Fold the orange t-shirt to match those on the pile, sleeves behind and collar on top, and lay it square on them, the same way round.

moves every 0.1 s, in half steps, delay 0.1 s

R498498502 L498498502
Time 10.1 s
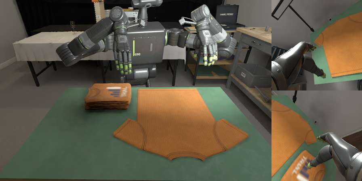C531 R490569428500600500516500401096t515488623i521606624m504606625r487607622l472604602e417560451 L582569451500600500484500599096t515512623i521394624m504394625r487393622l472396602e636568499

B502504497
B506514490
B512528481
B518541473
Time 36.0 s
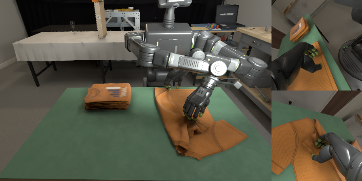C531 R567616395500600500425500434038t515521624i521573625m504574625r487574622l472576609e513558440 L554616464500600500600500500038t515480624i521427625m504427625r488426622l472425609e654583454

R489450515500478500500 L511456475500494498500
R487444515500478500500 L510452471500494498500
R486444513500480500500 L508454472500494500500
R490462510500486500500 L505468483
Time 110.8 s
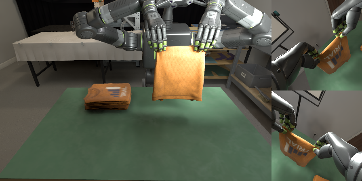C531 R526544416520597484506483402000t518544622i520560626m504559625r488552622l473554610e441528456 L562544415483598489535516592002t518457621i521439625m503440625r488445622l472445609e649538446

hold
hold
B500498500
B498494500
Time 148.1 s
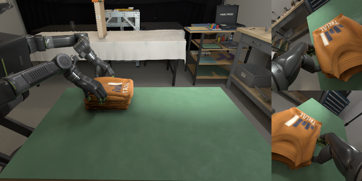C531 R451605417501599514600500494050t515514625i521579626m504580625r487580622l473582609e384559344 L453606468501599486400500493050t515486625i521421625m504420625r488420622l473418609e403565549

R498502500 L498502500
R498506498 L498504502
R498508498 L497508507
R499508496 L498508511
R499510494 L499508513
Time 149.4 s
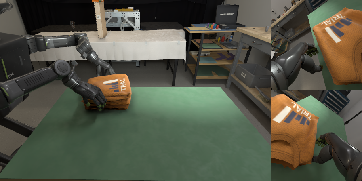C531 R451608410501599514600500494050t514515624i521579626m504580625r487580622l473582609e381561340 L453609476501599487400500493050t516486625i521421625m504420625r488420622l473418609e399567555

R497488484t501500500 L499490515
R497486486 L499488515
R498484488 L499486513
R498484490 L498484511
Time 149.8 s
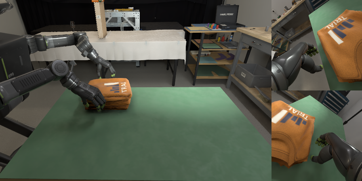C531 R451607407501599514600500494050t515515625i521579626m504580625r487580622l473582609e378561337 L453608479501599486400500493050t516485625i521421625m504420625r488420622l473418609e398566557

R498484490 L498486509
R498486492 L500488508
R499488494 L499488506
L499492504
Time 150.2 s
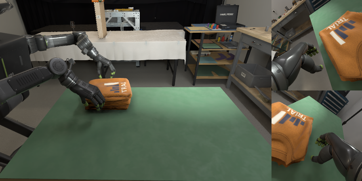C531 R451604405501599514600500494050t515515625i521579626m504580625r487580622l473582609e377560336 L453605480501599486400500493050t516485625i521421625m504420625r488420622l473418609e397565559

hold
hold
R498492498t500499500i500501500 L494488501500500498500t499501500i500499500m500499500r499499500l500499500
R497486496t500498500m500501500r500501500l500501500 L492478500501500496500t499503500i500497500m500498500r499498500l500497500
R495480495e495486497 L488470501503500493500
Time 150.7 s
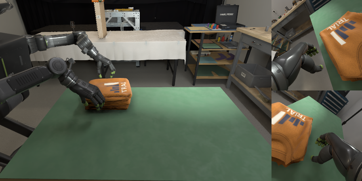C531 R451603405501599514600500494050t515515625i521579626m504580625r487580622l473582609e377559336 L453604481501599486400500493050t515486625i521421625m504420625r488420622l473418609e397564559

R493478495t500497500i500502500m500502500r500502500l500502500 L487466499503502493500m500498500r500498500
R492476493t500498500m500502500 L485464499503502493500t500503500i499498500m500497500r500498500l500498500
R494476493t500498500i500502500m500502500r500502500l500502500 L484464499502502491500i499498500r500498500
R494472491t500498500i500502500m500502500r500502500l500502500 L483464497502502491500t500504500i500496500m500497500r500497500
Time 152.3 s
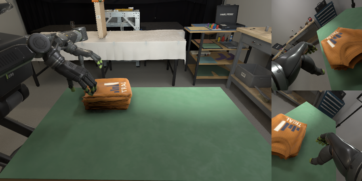C531 R444580399501599514600499494072t515504625i521590626m504590625r487590622l473591609e371550333 L436589471532595496405532498084t515503625i521404626m504404625r487403622l472403606e401557552

R484464501497490496500t500497500 L469504449505500485500t501503500i500497500m500496500l500496498e532494428
R482464502497490496500t500495500i500504500m500504500r500504500l499505498 L476504452505500485500t500506499i500494499m500494500r500494500l500494497e528492431
R482464502497490496500 L483504457503500485500t500502500i500498500m500498500r500498500l499497498e521482434
R482466504497492496500t500496500i500504500m500504500r500505500l500505498 L490506463504500489500t500504499i500497499m500496500r500496500l500496498e515474444
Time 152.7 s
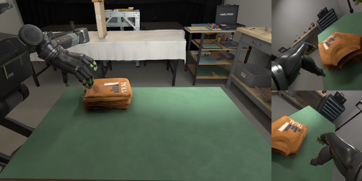C531 R442573399503599512600497502080t515499625i521594626m504594625r487595622l472594607e369548332 L430590461542591499409542499096t515509624i521397625m504398626r488397622l472399604e408556538

R483464506495492497500t500497500i500503500m500504500 L497506466502500489500l500498499e510464451
R481468506496492499500t500496500i500504500m500504500r500504499l500504498 L498512470500500492500e507468454
R483470506498492498500m500503500r500503499 L500518473500500492500e505476458
R485470505497492496500t500497500i500503500m500503500r500504500l500503498 L501522475500500492500e506492462
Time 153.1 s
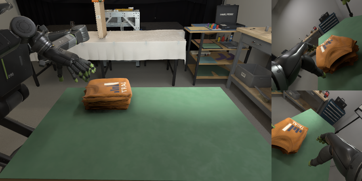C531 R438567399504599510600495508090t515494625i521599626m504599625r487600622l472599605e368546332 L429592454549587500413549499096t515512623i521395624m504394626r488393622l472395602e410550527

R485472505497492496500t500497499i500503499m500504500r500504500l500503499 L501524477500500492500e507508464
R485474505497494496500 L500524480e506516468
R485476505498494498500t500498499i500503499m500503500r500502500l499504498 L500526482499500494500e506518470
R485478507498494498500l500502499 L498524482499500494500
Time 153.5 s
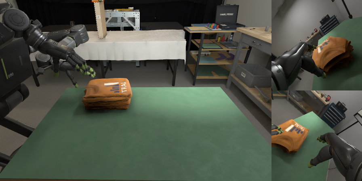C531 R435561400506599508599493513096t515490624i521601626m504603625r487604622l472602604e367544332 L430597448553584501416553500096t515513623i521395624m504394626r488393622l472396602e411550519

R487478507500494498500t500498500i500504499m500502500r500502500 L499524484501500494500
R487480507500496498500t500498500i500503499l500501500 L501518485
R489484504500496498500e492486500 L499518488499502496500
R493490504e494490499
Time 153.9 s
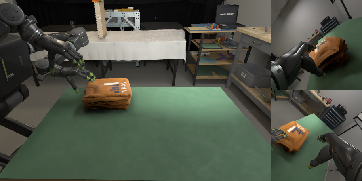C531 R433558401507599508598492517096t515488623i521605625m504606625r487606622l472604603e367543332 L430602445557582501418557500096t515513623i521395624m504394626r488393622l472396602e412554513

Re498496500 L498502500
hold
hold
hold
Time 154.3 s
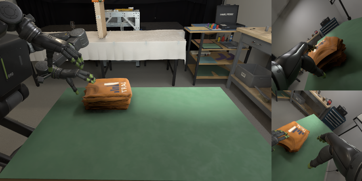C531 R432557401507599508598491518096t515488623i521605624m504606625r487607622l472603603e366541331 L431604444558582500418558500096t515513623i521395624m504394626r488393622l472396602e412555512

hold
hold
R497496505 L498498502
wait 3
L503498504
L505498503
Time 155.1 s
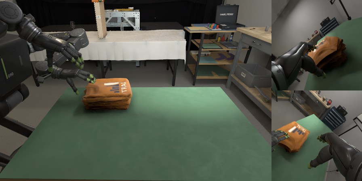C531 R432557401507599508598491518096t515488623i521605624m504606625r487607622l472603603e366541331 L431604444558582500418558500096t515513623i521395624m504394626r488393622l472396602e412555512

L507498505
L507498505
L509496504
L511496504
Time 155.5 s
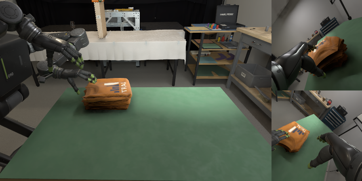C531 R432557401507599508598491518096t515488623i521605624m504606625r487607622l472603603e366541331 L432604444558582500418558500096t515513623i521395624m504394626r488393622l472396602e412555514

L511498504
L511498506
L509498506
L509498506
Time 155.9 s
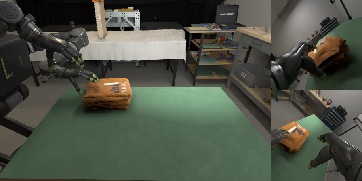C531 R432557401507599508598491518096t515488623i521605624m504606625r487607622l472603603e366541331 L435604445557582500418557500096t515513623i521395624m504394626r488393622l472396602e412554515

L508498509
L508498511t500498501
L507498513
L507498513
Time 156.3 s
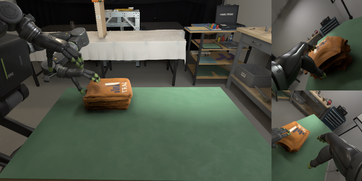C531 R432556401508599508598491518096t515488623i521605624m504606625r487607622l472603603e366541331 L437604446557582500418557500096t515514622i521395624m504394626r488393622l472396602e412554517

L505498513t499497501
L503498514
L502498512
L502498510
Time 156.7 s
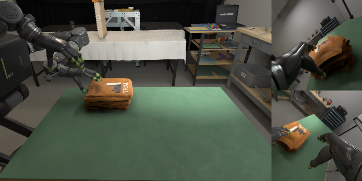C531 R432557401507599508598491518096t515488623i521605624m504606625r487607622l472603603e366541331 L438604448557582500418557500096t515512623i521395624m504394626r488393622l472396602e412554520

hold
hold
hold
L499498504
L499498506
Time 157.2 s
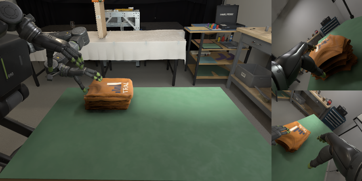C531 R432557401507599508598491518096t515488623i521605624m504606625r487607622l472603603e366541331 L439604449558582500418558500096t515512623i521395624m504394626r488393622l472396602e412554521

L500498510t499500500e499492504
L502498510t499500500
L502498512
L500496510t499500500
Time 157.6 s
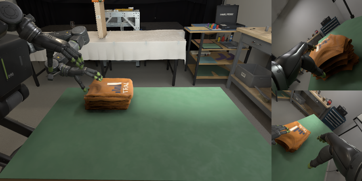C531 R432557401507599508598491518096t515488623i521605624m504606625r487607622l472603603e366542331 L439604450558582500418558500096t515512623i521395624m504394626r488393622l472396602e411553522

L500498510t500499500
L500498508t501500500
hold
hold
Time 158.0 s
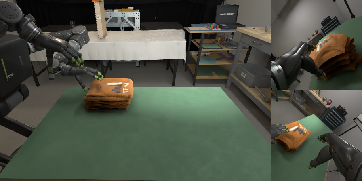C531 R432556401508599508598491518096t515488623i521605624m504606625r487607622l472603603e366542331 L439604452558582500418558500096t515512623i521395624m504394626r488393622l472396602e411553524

hold
L488496501
L478496501
L472494502
L472492504
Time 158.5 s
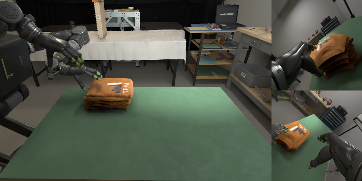C531 R432557401507599508598491518096t515488623i521605624m504606625r487607622l472603603e366542331 L437603452558582500418558500096t516512623i521395624m504394626r488393622l472396602e411553524

L475490505500500502500
L479486507501500504500
L484478510500502508500e495480513
L486470511500504510500
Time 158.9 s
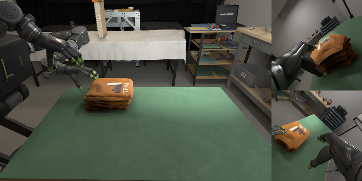C531 R432557401507599508598491518096t515488623i521605624m504606625r487607622l472603603e366542331 L433602453557582500418557500096t516512623i521395624m504394626r488393622l472396602e411553523

L486460513501506512500
L487454515501506512500
L490446519501506512500
L492444520501506512500e478460543
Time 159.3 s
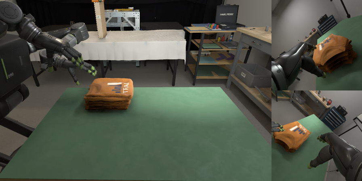C531 R432557401507599508598491518096t515488623i521605624m504606625r487607622l472603603e366542331 L430595455550587498413550503096t516512623i521395624m504394626r488393622l472396602e409547529

L492446522501506514500
L495450524501506514500
L497452525499506515500
L501452526499508515500
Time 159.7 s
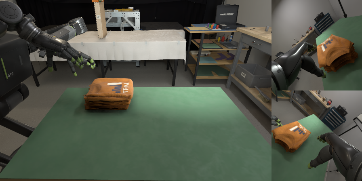C531 R432556401507599508598491518096t515488623i521605624m504606625r487607622l472603603e366541331 L428584459541591497409541508096t516512623i521395624m504394626r488393622l472396602e405540539

L501454526501508514500
L501456526501508514500
L502454528499508515500
L504456530499508515500
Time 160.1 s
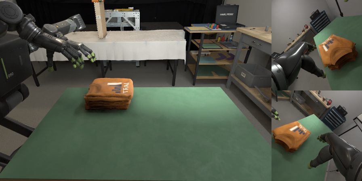C531 R432557401507599508598491518096t515488623i521605624m504606625r487607622l472603603e366541331 L428575464531595495406531513096t516512623i521395624m504394626r488393622l472396602e399537548

L506458529501508514500
L508462527501508512500e475490528
L510462527501506512500
L510466529501506512500
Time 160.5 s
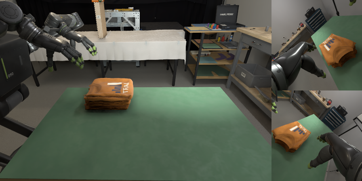C531 R432557401508599508598491518096t515488623i521605624m504606625r487607622l472603603e366542331 L429567469521598494404522518096t516512623i521395624m504394626r488393622l472396602e394536556

L510466527500506510500
L507470525500506508500
L509474523500504508500
L508476521500504508500
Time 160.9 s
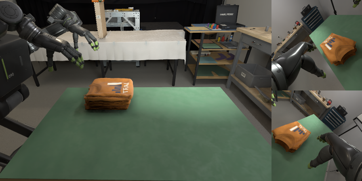C531 R432556401508599508598491518096t515488623i521605624m504606625r487607622l472603603e366542331 L431561475513599493404514523096t516512623i521395624m504394626r488393622l472396602e390535560

L508480519502504508500
L508482517501504506500
hold
L499494504
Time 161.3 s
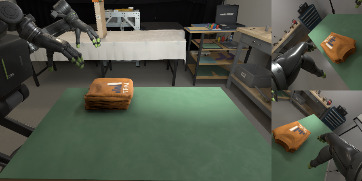C531 R432556401507599508598491518096t515488623i521605624m504606625r487607622l472603603e366542331 L433557478507600493404509525096t516512623i521395624m504394626r488393622l472396602e389535562

hold
hold
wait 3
L498500500
hold
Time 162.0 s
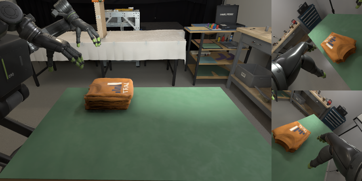C531 R432556401507599508598491518096t515488623i521605624m504606625r487607622l472603603e366542331 L433556479507600493404509526096t516512623i521395624m504394626r488393622l472396602e389535562

hold
L498498500
hold
hold
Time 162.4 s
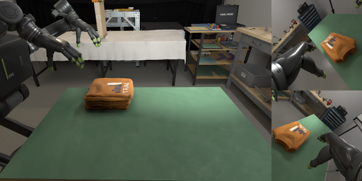C531 R432556401507599508598491518096t515488623i521605624m504606625r487607622l472603603e366542331 L433557479507600493404509526096t516512623i521395624m504394626r488393622l472396602e389535562

hold
hold
L498498500
hold
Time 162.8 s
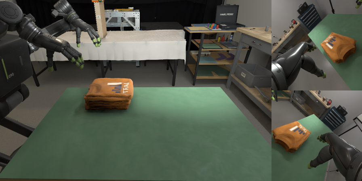C531 R432556401507599508598491518096t515488623i521605624m504606625r487607622l472603603e366542331 L433557479507600493404509526096t516512623i521395624m504394626r488393622l472396602e389535562

done
